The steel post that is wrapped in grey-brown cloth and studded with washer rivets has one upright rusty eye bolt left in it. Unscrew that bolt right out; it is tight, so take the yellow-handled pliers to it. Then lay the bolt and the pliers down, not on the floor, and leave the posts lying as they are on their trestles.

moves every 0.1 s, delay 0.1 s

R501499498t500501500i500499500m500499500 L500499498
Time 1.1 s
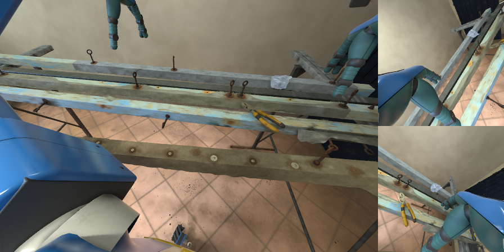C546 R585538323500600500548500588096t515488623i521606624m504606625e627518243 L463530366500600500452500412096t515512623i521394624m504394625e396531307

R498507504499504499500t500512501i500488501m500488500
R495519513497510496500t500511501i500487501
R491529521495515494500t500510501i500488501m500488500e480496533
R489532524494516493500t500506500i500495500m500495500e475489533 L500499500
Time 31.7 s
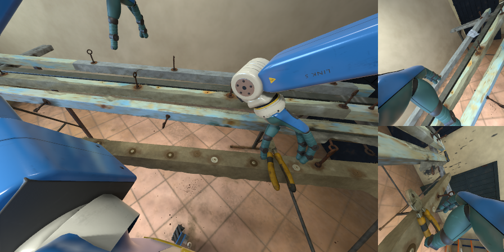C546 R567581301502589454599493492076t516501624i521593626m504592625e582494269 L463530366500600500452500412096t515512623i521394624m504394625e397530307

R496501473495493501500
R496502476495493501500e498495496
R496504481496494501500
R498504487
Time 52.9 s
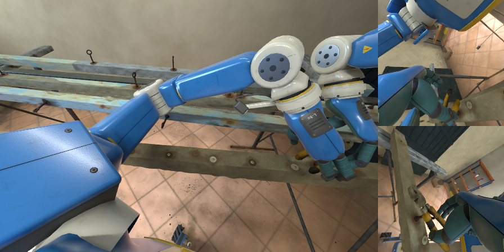C546 R589574298484598486546495411041t514515624i521571625m505571624e597490256 L571567292550585515471500596074t515498625i521409626m504409625e479564340

L510516502
L510516502
L508514501
L505510501
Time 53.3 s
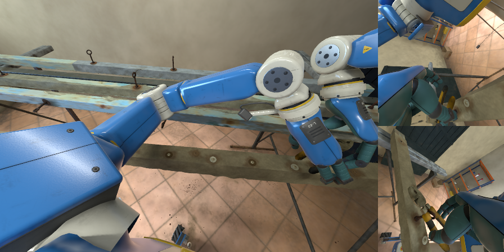C546 R589574298484598486546495411041t514515624i521571625m505571624e597490256 L575573293550585515471500596074t515498625i521409626m504409625e480567339

L502505500
hold
L498499500
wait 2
Ri499479493
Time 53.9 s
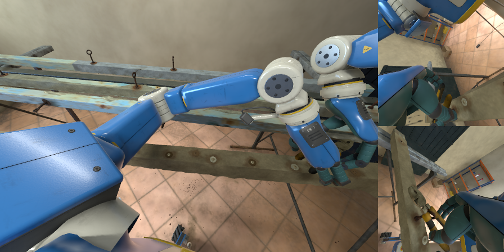C546 R589574298484598486546495411041t514515624i521571625m505571624e597490256 L577576294550585515471500596074t515498625i521409626m504409625e481568338

Lt500497500i500504500m500505500
hold
Lt500497500i500504500m500505500
Lt500497500i500504500m500505500
Lt500497500i500504500m500505500
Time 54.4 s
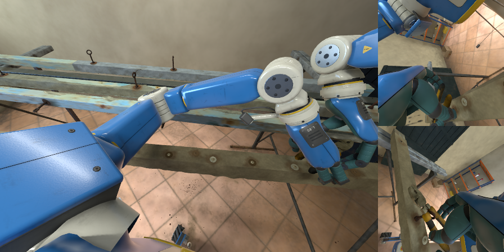C546 R589574298484598486546495411041t514515624i521571625m505571624e597490256 L577576294550585515471500596066t515495625i521413626m504414625e481568338

Lt500497500i500504500m500505500
Lt500497500i500504500m500505500
Lt500496500i500504500m500505500
Li500505500m500505500
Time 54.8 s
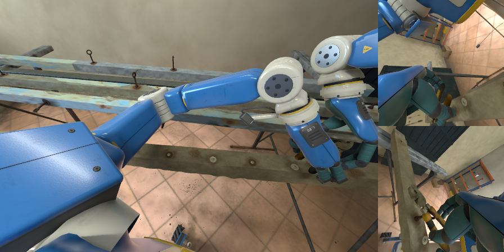C546 R589574298484598486546495411041t514515624i521571625m505571624e597490256 L577576294550585515471500596059t515492625i521417626m504419625e481568338

Lt500496500i500505500m500505500
Lt500496500i500505500m500505500
Lt500501500i500505500m500500499
Li500505500m500499500
Lt500494499i500503499m500503499
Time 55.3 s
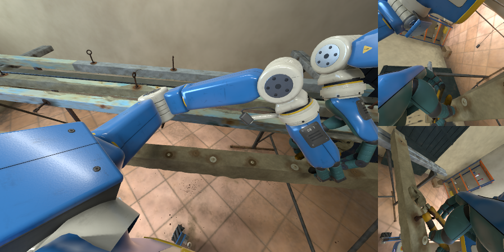C546 R589574299484598486546495411041t514515624i521571625m505570624e597490256 L577576294550585515471500596051t515489625i521424626m504424626e481568338

Lt501482498i500509498m500507499
Lt502472495i500515497m500510498
Lt502471494i499517496m500510497
Lt501471494i499518496m500512497
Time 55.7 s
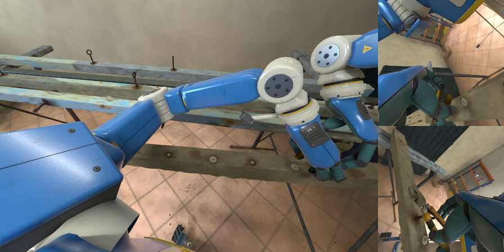C546 R589574298484598486546495411041t514515624i521571625m505570624e597490256 L577576294550585515471500596047t516487624i521426625m504424625e481568338

Lm500513497
hold
hold
hold
R498498499500495500500 L500498496500496500500
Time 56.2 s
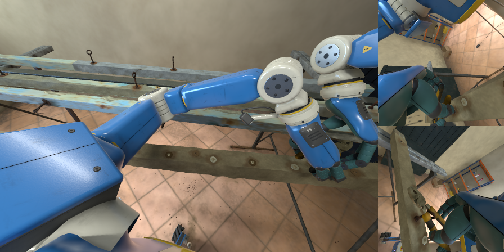C546 R589574298484598486546495411041t514515624i521571625m505570624e597490256 L577576294550585515471500596046t515487624i521427625m504425625e481568338

R499498498500490500500 L501498493500491500500
R499498497501486500500e496496499 L503498490500487499500
R499498497501485500500 L504499489500485499500
R499498497501484500500 L505498489500484500500
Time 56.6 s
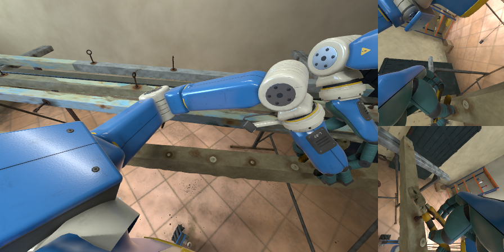C546 R590574298485598484557495418041t514515624i521571625m505570624e596489255 L578576291548585522459500591046t515487624i521427625m504425625e481567338

R500498497500482500500 L505498489500483500500
R500498497500482500500 L506498489499482500500
R500498498500482500500 L507499490499482499500
R500498497501482500500 L508499489500483499500t503470494i499512497m501511498
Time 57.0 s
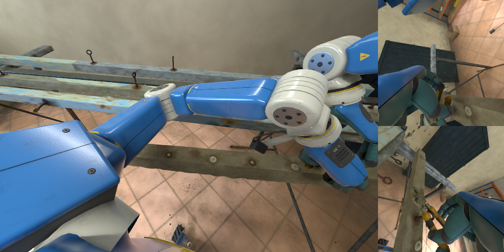C546 R591573296489597480574495433041t517514624i520572625m504570624e596488253 L581576288541585532438500579045t513489624i521431625m504426625e486565337

R501499497501482500500t497527494i500478493m500495500 L510499488500484500500
R502499497502488500500t494527494 L508499489500489500500t506468494i499507498
Re498498499 L505498492500495500500
R500500499501498501500
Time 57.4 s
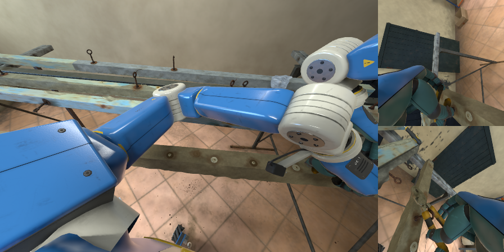C546 R592573296494598479585494448041t518515624i520572625m504570624e597486251 L583576286536585540425501566045t513490624i521433624m504427625e493563335

Rt495524495
Rt495515497i501482495m501496499
R500503497t498507499i500491498m501498499
Rt501500500i499500500m500499500 Lt506468494
Rt500498500i499502500m499502500
Rt500496500i500504500m499504500
Rt499492500i501508500m500511500
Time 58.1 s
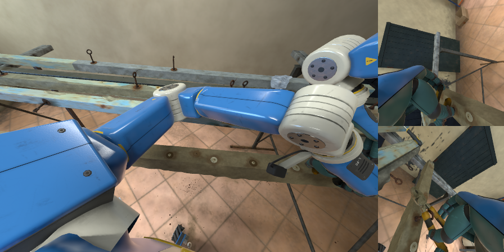C546 R592572296494598480586495449040t516516624i519573625m504571625e597486250 L584576286536585540425501566045t513490624i521433624m504427625e494563335

Rt499492500i502509500m501513500
Rt499495500i502508500m501511500
Rt500501500i501503500m500504500 L501499495t507467494i500507499
Rm500499500
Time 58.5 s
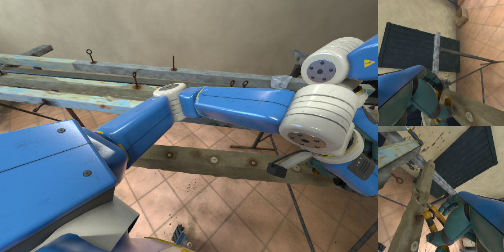C546 R591573296493598479586495449059t515509624i521582625m504583625e597486250 L584575285536585539425501566045t514490624i521433624m504427625e494563334

hold
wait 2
R500500497
R500502497
R500503497
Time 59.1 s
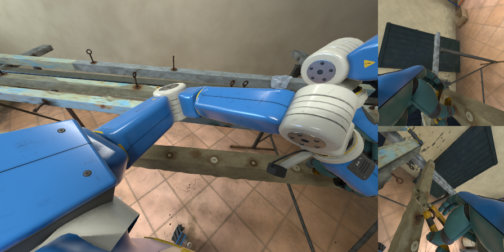C546 R591574296493598479586495449056t515511624i521583625m504583625e597486250 L584575285536585539425501566044t514489625i521433625m504426625e494563334

R501503497
hold
R501500497
Lt507468493i499507498m500510497
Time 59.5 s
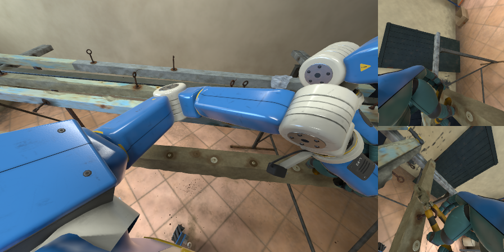C546 R591575296493598479586495449056t515511624i521583625m504583625e597487251 L584575285536585539425501566044t514489625i521433625m504426625e494563334

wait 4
R502498496
R503498495
R503499495
hold
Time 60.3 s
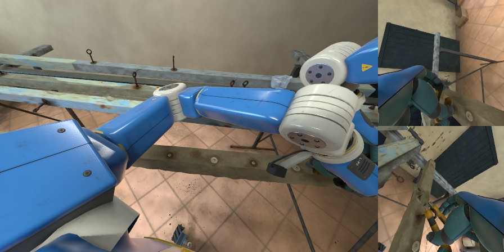C546 R592575295493598479586495449056t515511624i521583625m504583625e598486250 L584575285536585540425501566044t514489624i521433625m504426625e494563334

hold
Lt508468494
Rt500505500i500495500m500496500
hold
Rt500505500i500495500m500495500
Rt500499500i500496500m500496500
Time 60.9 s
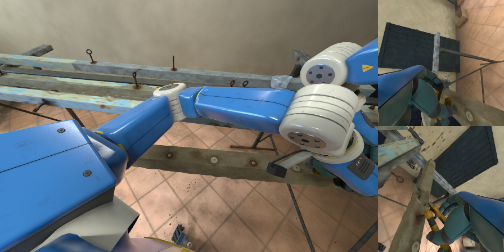C546 R592575295493598479586495449052t515513624i521579625m504580625e598487250 L584575285536585540425501566044t515489625i521433625m504426625e494563334

Ri500496500m500496500
Ri500496500m500496500
Ri500496500m500496500
Ri500496500m500496500
Ri500502500m500496500
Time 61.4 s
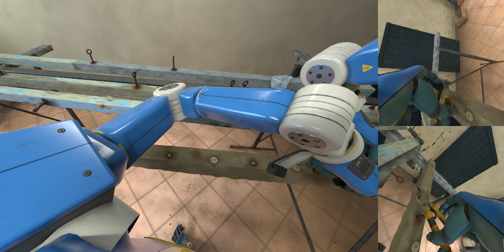C546 R592575295493598479586495449047t515511624i521573625m504573625e598487250 L584575285536585540425501566044t515489625i521433625m504426625e494563334

Rt500510500i500496500m500499500
Rt501521497i500490498m500496498
Rt502530494i499483496m500492497
hold
Rt501528494i499482496m500489498
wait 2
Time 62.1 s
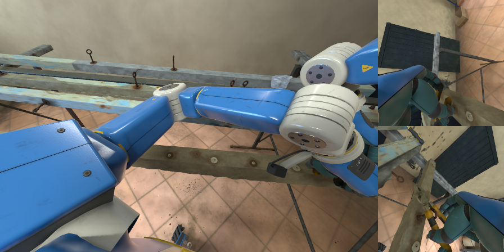C546 R592575295493598479586495449042t516515624i521573625m504573625e598487250 L584575285536585540425501567044t515489625i521433625m504426625e494563334

hold
Rt501522496i500487497m500492498
R501498496500497500500t500520497i500489498 L503499493500497501500
R502498495500492499500 L506499491500491501500
R503498495500487499500t500522496i500487497 L510499489500486500500
R504498494501484500500t500525495i499485496m501491497 L512499488500483500500
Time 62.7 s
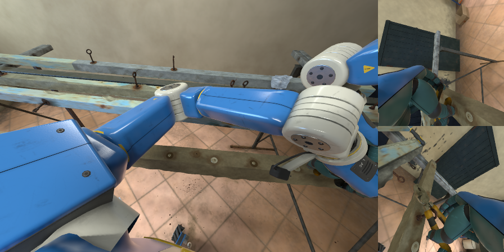C546 R592575295494598479587495451043t516515624i521572625m504572625e598486249 L584575285535585540424500565044t515489625i521433625m504426624e496562333

R504498494501482501500t500524495i499486496 L514499488500482500500
R504498495500482500500t500521496i499488497m501493497e502495491 L514499489500481501500t508467493
R504498496500483500500t501524495i500487497m500492497e501496492 L513499490500482501500e524489486
R503497496500484499500t502527494i500486496m500490497 L511499492500483500500e521481488
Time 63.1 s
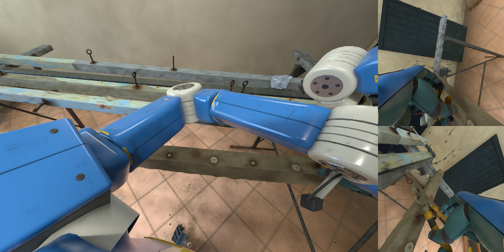C546 R593575294498598479596496472042t515515624i521571625m505572625e599485246 L588575283525585547412501547044t517488625i521432625m504426625e505559329

R502497497501485500500t505529493i499485496m500489497 L509499494500484500500t503471493i499512497m500513497e518479489
R502497499501486500500 L508499496500486500500e515481491
R501497500500490500500 L506500497500489500500t501472493e511485493
R500497500500495499500 L503501498
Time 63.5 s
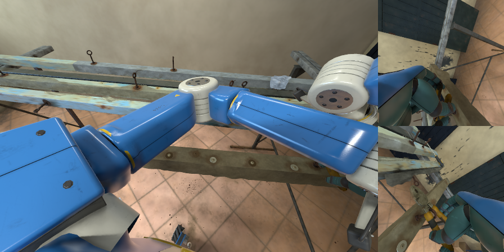C546 R594576294503598479600495494041t513515624i521570625m505572625e600484243 L592576282514585551403500525043t520485625i521429625m503424625e512552325

hold
L497501499499499501500t500472493m502513497
R499496500t507529493
hold
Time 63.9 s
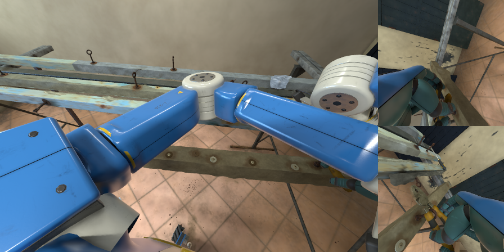C546 R595576294505598479600495501040t512516624i521569625m505572625e600484243 L594575281510584552402501518043t520485624i520430625m503424625e513549324

Rt505525494i500484496m500492499 Lt498486497i500511498m500510499
Rt502516496i500489498m500494500 Lt498493499i500509498m500507500
Rm500494500 Lt498493499i500510497m500508499
Rt503519494m500494499 Lt497510506i501495504m500500503
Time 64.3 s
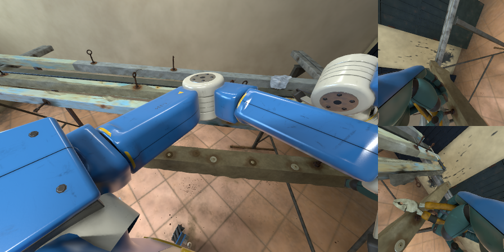C546 R595575294505598479600495501011t516532622i521555621m505560622e600484243 L593576281509585552402500518000t518457619i520445622m504440623e514549324

Rt504521493i500494499 Lt498509506i501495504m500500503
Lt498506505i501497503m500500503
Rt504522492 Lt499498501i500504500m500504500
Rt504523491i499493498m500497500 Lt500494500i500506500m500505500
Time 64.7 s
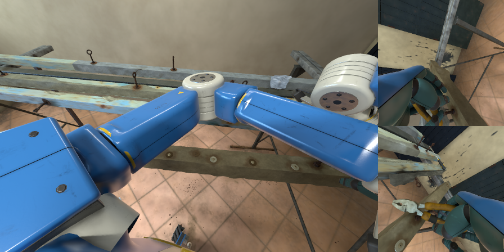C546 R595576294505598479600495501006t515533623i521552622m505554622e600484243 L593576281509585552402500518008t515465625i521441626m504442625e514550324

Rt504518493i499494498m500494499 Lt500493500i500506500m500505500
Li500505500m500504500
Rt504518493i500494498m500495499 L500499500t501490496i500507497m500504498
Rt505520493i500493498 Lt502480492i499514494m500507497
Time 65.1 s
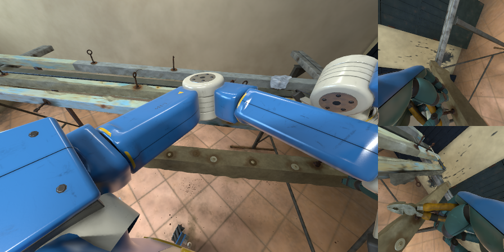C546 R595576294505598479600495501000t515538622i520549621m505550621e601484243 L593576281509585552402500518000t515459625i521447626m504448626e514550324

Rt505520492 Lt502481492
Rt505521492i499492497m500498500 Lt501491497i499507497m500502499
Lt501499499i499503499m500499500
L499495495t500507502i500494502m500491503e501490500
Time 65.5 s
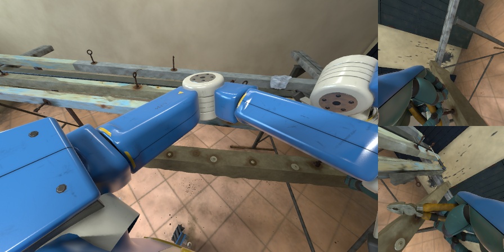C546 R595576294505598479600495501000t515539622i521549622m505548621e601484243 L593576281509585552402500518000t515455624i522449625m504451624e514550324

L498490488t499530503i502472504m499476505e504479496
Rm500498499 L498485483t499542502i503454501m499455503e506477495
L497483481t501548497i499454496m500456499e507477493
L486484486499500500500t501533495i498470494e499472498
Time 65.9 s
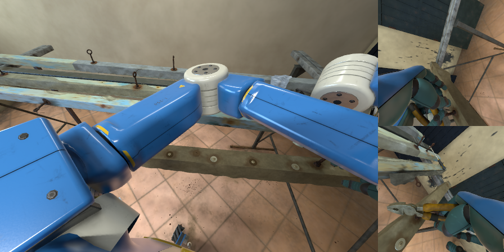C546 R595575294505598479600495501000t514539622i520549623m505548622e601483243 L593572278509585552402500518039t514479627i523424629m503427629e516543323

Rt506522491i500490496m500497499 L473484494498499500500t501518496i498486496m501483496e485466509
Rt506523490i500489495m500496498 L460485502497499500500i499495499e475471516
L454486507497499500500
Rt506522491m500498499 L452487512496498500500
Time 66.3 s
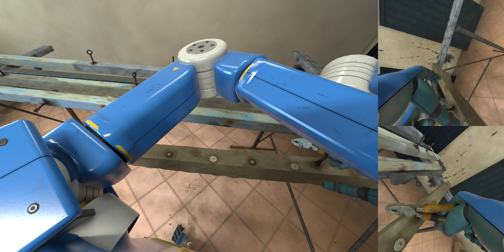C546 R595576294505598479600495501000t514539622i520548623m505547622e600484243 L586567274509586551401501517096t515511623i522394624m504396626e511531325

L452487516495497499500
L453486522494497499500
L453485528494497500500
L455485532494496500500
